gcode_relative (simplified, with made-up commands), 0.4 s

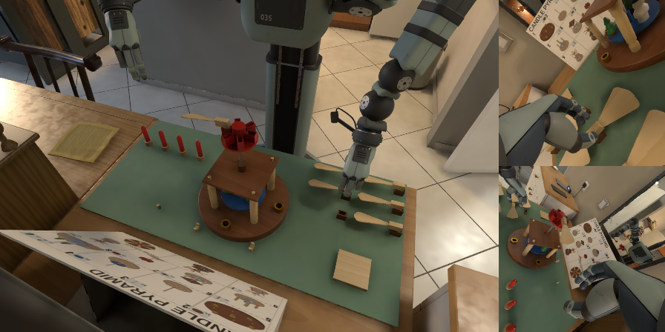R 508 -200 302, 0 0 -100, 82 57 0, 31, tips 13 18 105, 20 61 105, 5 61 105, -9 34 56. L 469 291 60, 0 1 -100, -100 2 0, 21, tips 13 -23 105, 20 -56 105, 6 -57 105, -8 -34 55. Base. Camera 968 244 646, -61 -25 -75, -36 93 -2

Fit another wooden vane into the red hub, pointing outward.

T2 G91 G1 X0.2 Y-2.1 Z0.2 A0.0 B0.0 C0.0 S21.3
